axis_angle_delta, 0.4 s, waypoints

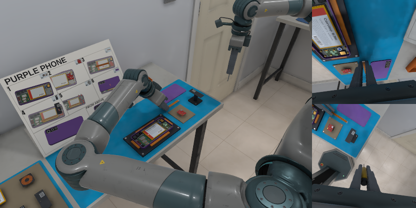R 462 -286 1000, 0 0 -100, 37 -93 0, 14. L 592 -23 869, -2 -56 -83, 100 -3 -1, 9. Base. Camera 83 537 1545, 53 -53 -66, -70 -71 0

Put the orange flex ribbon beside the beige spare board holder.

right position: 0.0 -0.1 0.0; gripper: 0.0
left position: 0.0 0.0 -0.4; rotation: -0.42 -0.88 -0.23 0.2; gripper: 0.6
base: 0.0 0.0 0.0
